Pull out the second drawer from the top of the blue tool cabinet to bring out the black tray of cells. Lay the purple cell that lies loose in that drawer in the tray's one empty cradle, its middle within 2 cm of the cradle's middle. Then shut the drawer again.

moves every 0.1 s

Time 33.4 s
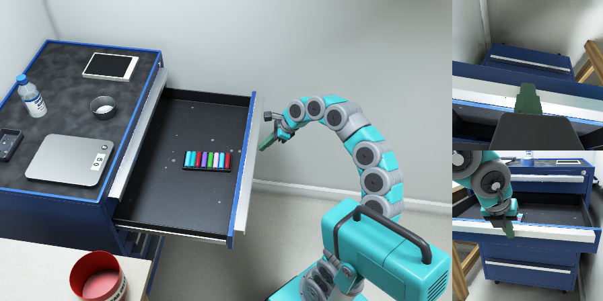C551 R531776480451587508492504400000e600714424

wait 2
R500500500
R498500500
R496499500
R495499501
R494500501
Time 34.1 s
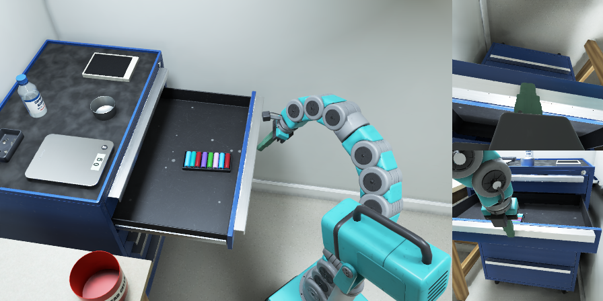C551 R530776480451587508492504400000e599714424

R491500501
R490500502
R488500502
R487500502
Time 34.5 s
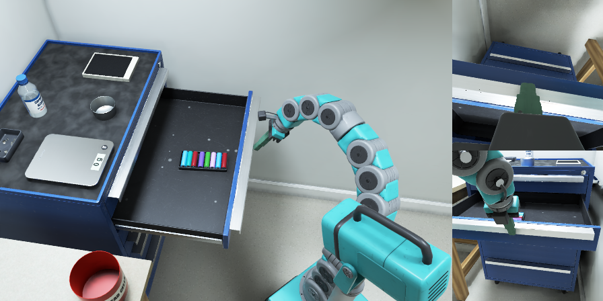C551 R526776480451587508492504400000e595714426

R485500502
R484500503
R483500503
R482500503
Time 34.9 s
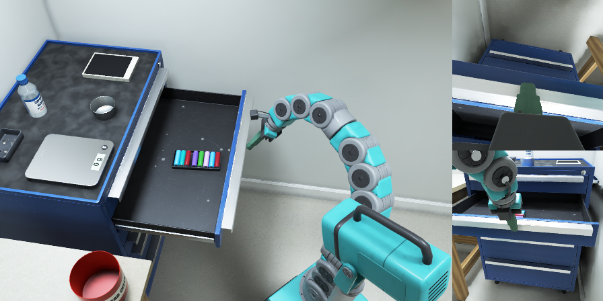C551 R519776481451587508492504400000e590714428

R480499503
R479499503
R477499503
R476499503
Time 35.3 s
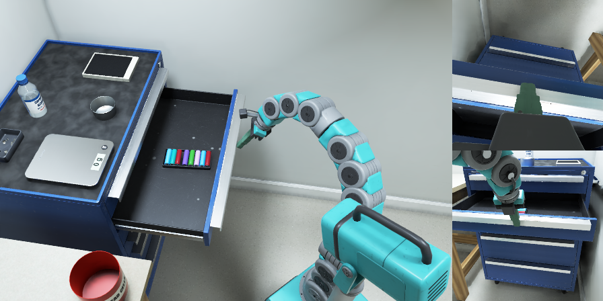C551 R511776483451587508492504400000e583714430

R475500503
R474500503
R473500504
R471500504
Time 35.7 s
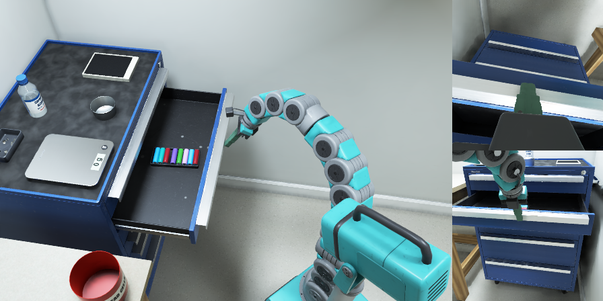C551 R500776485451587508492504400000e573714433

R470500504
R469500504
R467500505
R466500505
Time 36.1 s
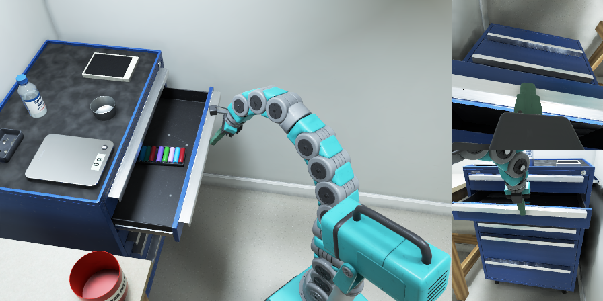C551 R488776487451587508492504400000e561716437

R466500505
R468500504
R469500504
R471500504
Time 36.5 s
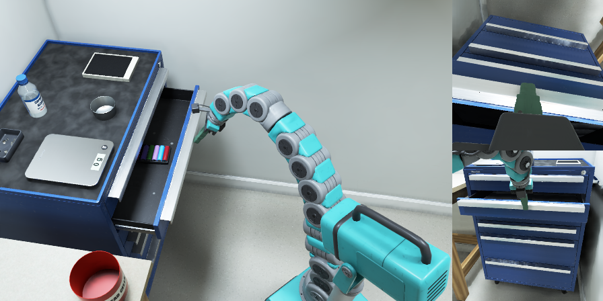C551 R472776489452587508492504400000e549719440

R473499504
R473499504
R474500503
R476500503
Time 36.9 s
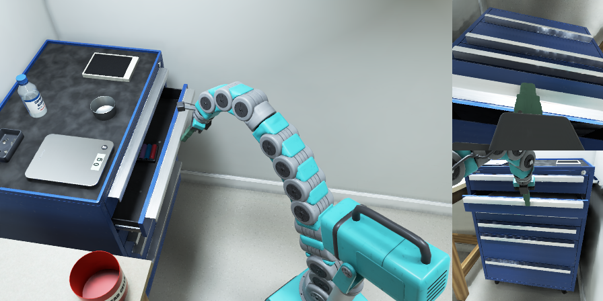C551 R461776491452587508492504400000e538723444

R478500503
R479499503
R480499503
R482500502
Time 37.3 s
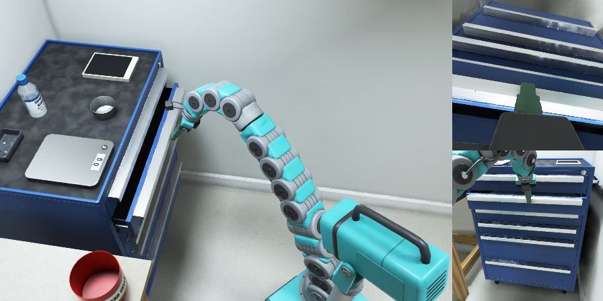C551 R452776493452587508492504400000e530727447

R483500503
R485500502
R486500502
R487500502
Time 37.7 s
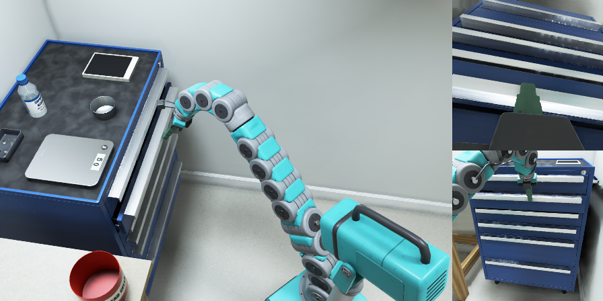C551 R446776494451587508492504400000e523732450

R488500502
R490500502
R492500501
R493499501
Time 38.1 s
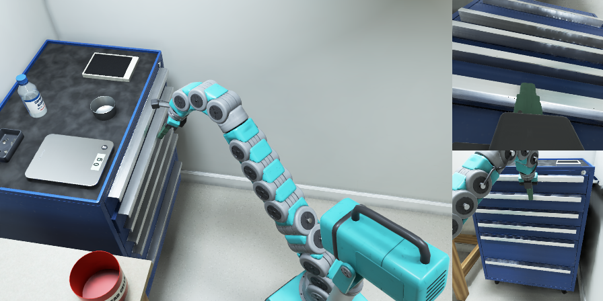C551 R441776495451587508492504400000e518737452

R495500500
R496500500
hold
R500499500
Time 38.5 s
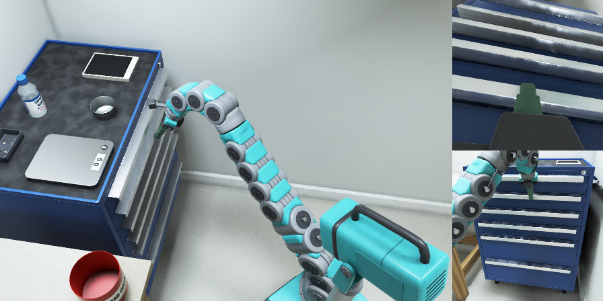C551 R439776495451587508492505400000e515740454

R500499500
hold
hold
R505497500
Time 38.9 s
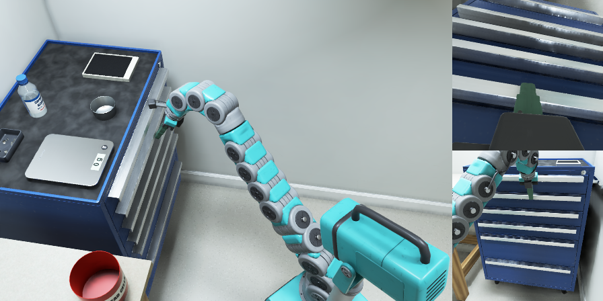C551 R439776495451587508492504400000e514741454

R513496499500500501540
R524494496500500500540
R531492495500500500540
R534493495500500500540
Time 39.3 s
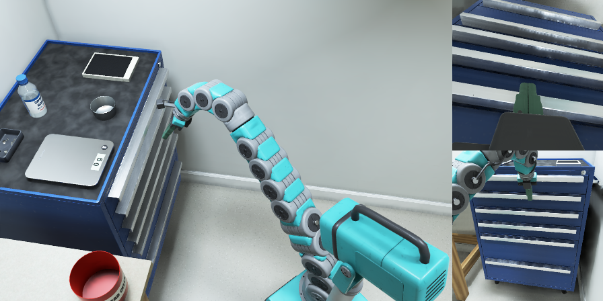C551 R446775494451587508492504400000e525730449

R534493495500500500540
R527494496500500500540
R518495498500500499540
R510498499499500499540
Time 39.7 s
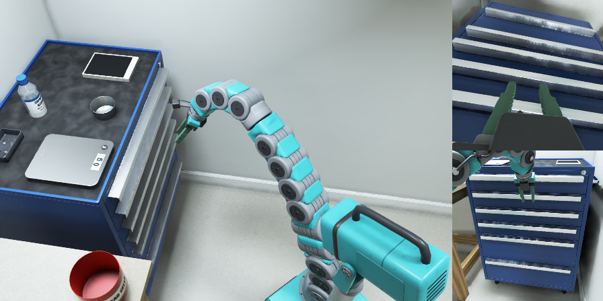C551 R459773491450586508492505400040e537723444

R504498499500500500540
hold
hold
hold
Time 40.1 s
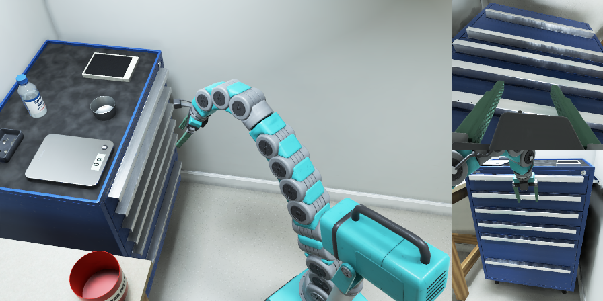C551 R459772491451587508492505400076e537723444

hold
R502498500
R502497501
hold
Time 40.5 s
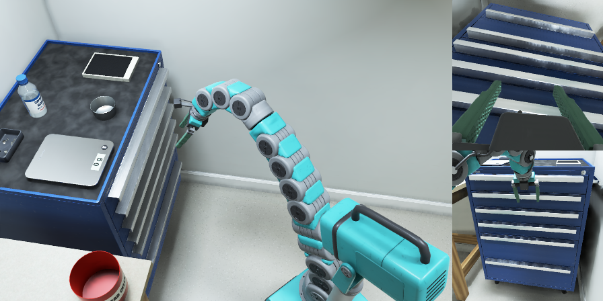C551 R460772491451587508492505400080e537723444

hold
hold
hold
hold
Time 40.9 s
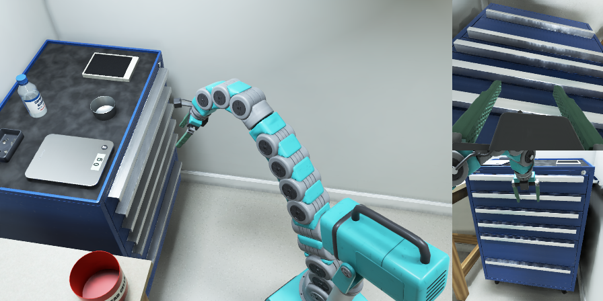C551 R460772492451587508492505400080e537723444

hold
hold
hold
hold
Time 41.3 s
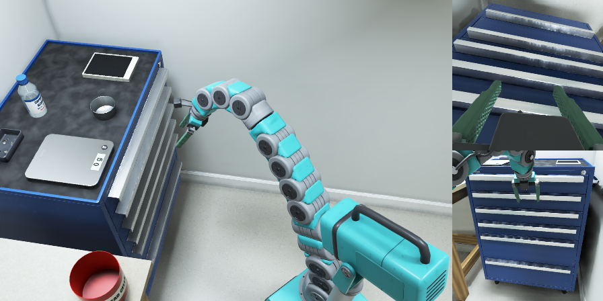C551 R460772492451587508492505400080e537723444

done
